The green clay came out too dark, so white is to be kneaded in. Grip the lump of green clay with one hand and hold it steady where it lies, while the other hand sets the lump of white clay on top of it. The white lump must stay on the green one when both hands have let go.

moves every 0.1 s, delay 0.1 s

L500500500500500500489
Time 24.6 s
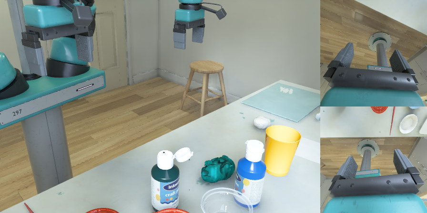C526 R458546387500600499438500422094 L528561491500600500438500421094

R508503501499498499500 L507502497500503499500
R521508503498494497500 L519505493499507499500
R536514504497490495500 L531508488498511498500
R547519506496488493500 L540510484497515497500
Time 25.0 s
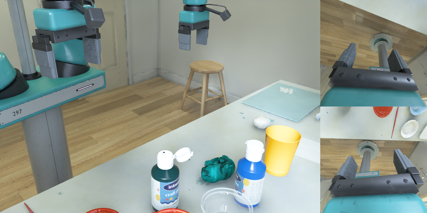C526 R467549388504600497444500417094 L536563488502600498431500428083

R551522507496486493500 L544513482496517497500
R551523507496486492500 L545514482496517497500
R553525507496485491500 L546516481496517497500
R550525507497485491500 L543517482496517497500
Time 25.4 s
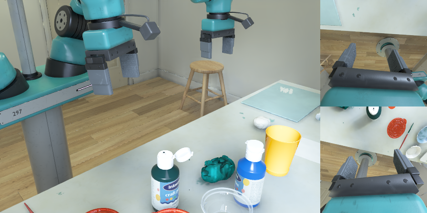C526 R489559391516598493463500407094 L555569480505600492415500448083

R549527507498486491500 L542520483496517497500
R549530507498486491500 L542523483496517498500
R547531507498486491500 L540525484496516498500
R545534507499486491500 L538527484495517498500
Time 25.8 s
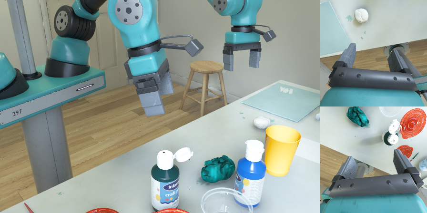C526 R510572394530595495484500401094 L573578472504599485404500471083

R542537507499485491500 L535530485495517499500
R539540506500485490500 L532535486495517499500
R534544506501486490500 L527540488495517499500
R528547505501486491500 L521543490495517499500
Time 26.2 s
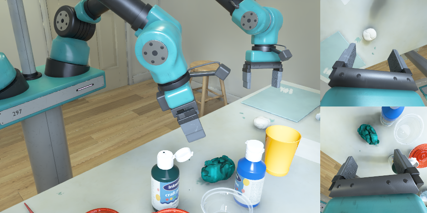C526 R527589397543590503506501400094 L587593466500597477400500496083

R521545504501487492500 L515541493496515500500
R513540503501489493500 L508536496496513500500
R506528501501492494500 L503525498497509500500
R502515500 L501514499499505500500
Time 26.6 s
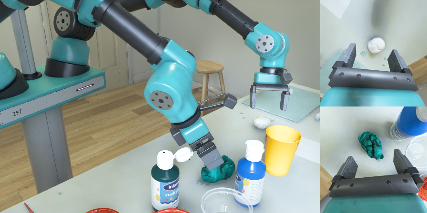C526 R533606398550586511522500402094 L591609464495596472401500515083

R500506500500498499500
L500501501
hold
hold
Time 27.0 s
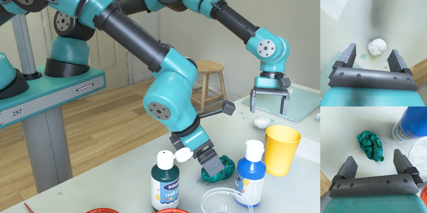C526 R533607398551585512524500403094 L591610464495596472401500517083

R501501500 L499501500
R502508502500500501500 L497506500499500500500
R504516503500500502500 L495512500
R504522503499500502500 L495518501499500500500
R502524502 L497519501
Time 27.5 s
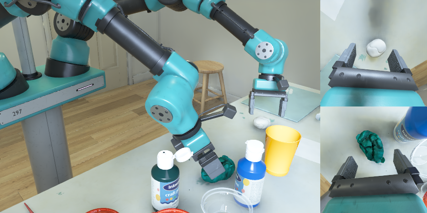C526 R534612399549586512524500403094 L590613464495596471402500517083

R501519501500500501500 L499515501
R500513500 L499510500
R500506500
L500502500
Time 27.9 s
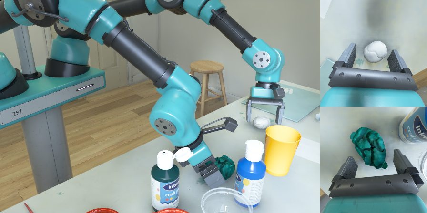C526 R535619399548587512524500403094 L589619465495596471402500517083

hold
R500499500500500500460 L500501500500500500460
R500500500500500500460 L500500500
R500500500500500500460
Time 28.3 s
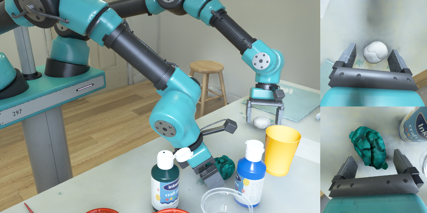C526 R535619399548587512524500403086 L589620465495596471402500517074

R500500500500500500460
R500500500500500500464
R500500500
hold
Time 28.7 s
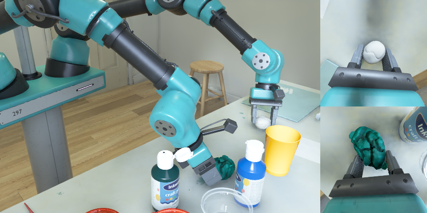C526 R535619399548587512524500403055 L589619465495596471402500517046

hold
hold
hold
R500501500500500500496
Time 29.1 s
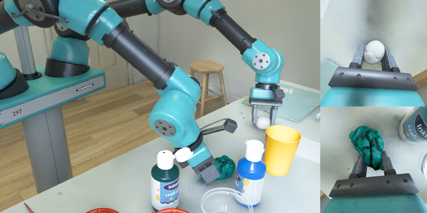C526 R534619399548587512524500403039 L589619465495596471402500517044

hold
hold
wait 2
R500501500500500500496 L498488497500502500500
R500501500500500500509 L494475492499504500500
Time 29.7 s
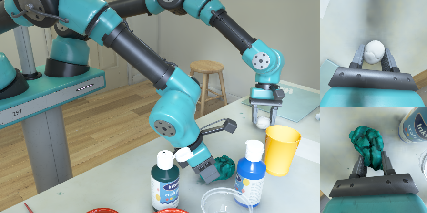C526 R534619399548587512524500403038 L589619465495596471402500518044

R500501500500500500497 L487467482499508500500
L480468472499512500500
L474473463499515500500
L472480461498516500500
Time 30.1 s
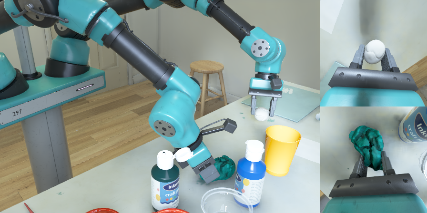C526 R534619399549587512524500403037 L582606455491595471405501531044

L470486459498517500500
R501501500500500500496 L471490459498518500500
R500501500500500500509 L469493457498518500500
R500501501500500500497 L469496457498517500500
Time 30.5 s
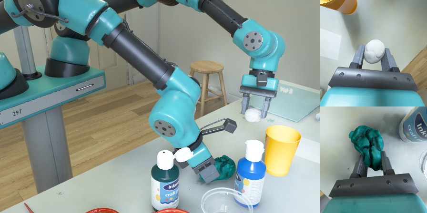C526 R535619399549587512524500403037 L569600438484594471416502555044

L469498458498517500500
L470501459498517501500
L469504457498516501500
L471507459498515501500
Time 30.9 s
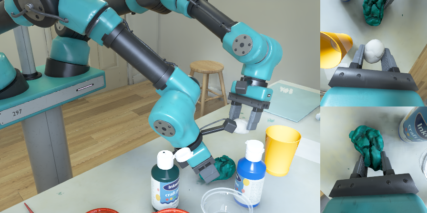C526 R534619399549587512524500403036 L556600420476594474433503574044

R501501500500499500496 L475509465499512500500
R501501500500499500509 L480510472499508500500
R500501500500500500497 L486509481499505501500
L491508488
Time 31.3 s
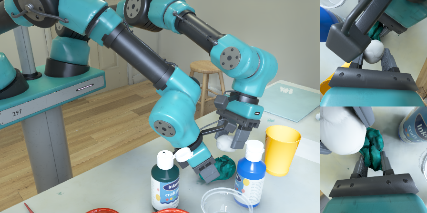C526 R535619399549587512524500403036 L545604406472593477445504584044

L497504495
hold
hold
R500501500500500501496
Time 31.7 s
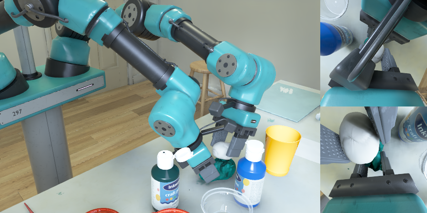C526 R534619399549587512524500403035 L544605404471593477446504584044

R500501500500500501509
R501501500500500500497
L500500500
hold
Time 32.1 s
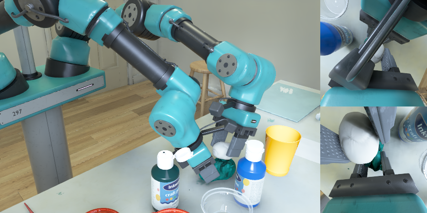C526 R535619399548587512524500403034 L544605404471593477446504584044

hold
L500501500
L501503500
R500501501500500500496 L501505499
R500501501500500500509 L501505499
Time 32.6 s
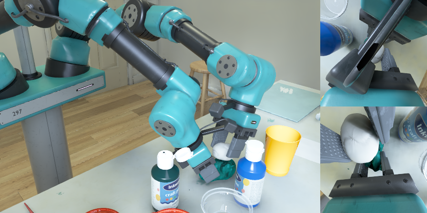C526 R534619399549587512524500403033 L544606403471593477446504584044

R500501500500500500497 L500505500
L501504500
L500505500
L500505500
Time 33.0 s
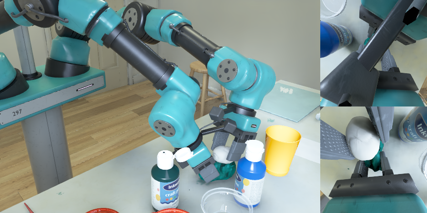C526 R534619399549587512524500403033 L544609403471593477446504584044

L500505500
R501501500500500500496 L500506500
R500500500500500500509 L500500500
R500500500500500500509
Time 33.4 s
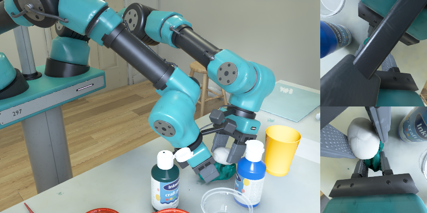C526 R534619399549587512524500403033 L544609404471593477446504584044

hold
hold
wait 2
L500500500500500500520
hold
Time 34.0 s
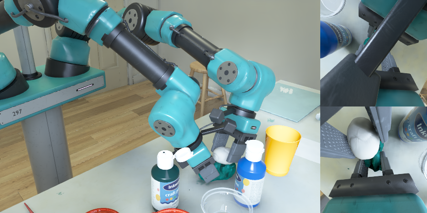C526 R534619399549587512524500403033 L544609403471593477446504584044

L499501500
hold
hold
L502494500
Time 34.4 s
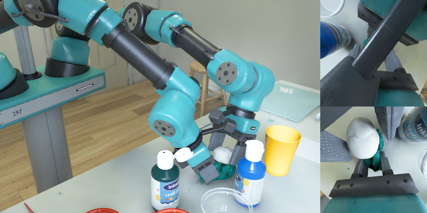C526 R534619399549587512524500403033 L544610403471593477446504584064

R500500500500500500537 L504486502
L506475505
L509466508
L511464510
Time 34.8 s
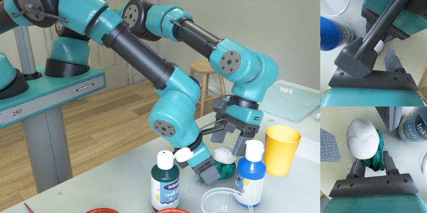C526 R534619399549587512524500403057 L547599405471593477446504584064

L510468511
R497496500 L509473511
R492490501 L507480509
R486481503 L505489506
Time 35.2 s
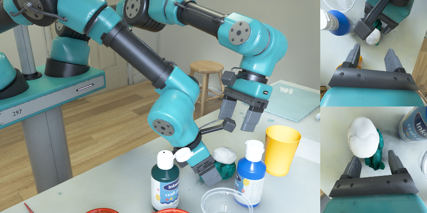C526 R533617399549587512524500403070 L551588410471593477446504584064

R481474504
R478472505
R478474507
R483480507
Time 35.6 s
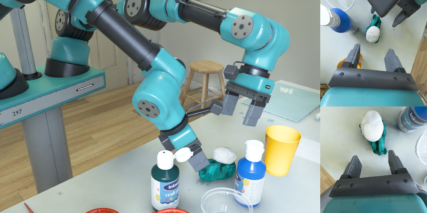C526 R525607401549586512524499403070 L551587410471593477446504584064

R487485506
R492492504
R497497502
hold
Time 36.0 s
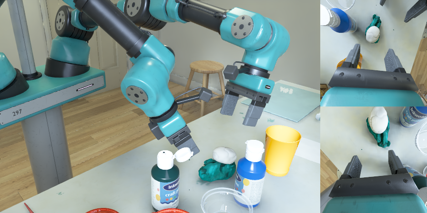C526 R520602404549587512524500403070 L551587410471593477446504584064

hold
hold
hold
hold
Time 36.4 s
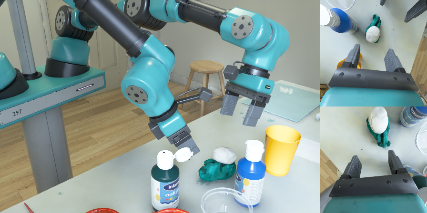C526 R520602404549587512524500403070 L551587410471593477446504584064

hold
hold
hold
hold
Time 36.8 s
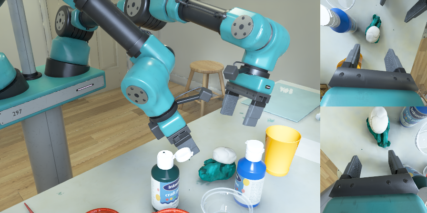C526 R520602404549587512524500403070 L551587410471593477446504584064

done
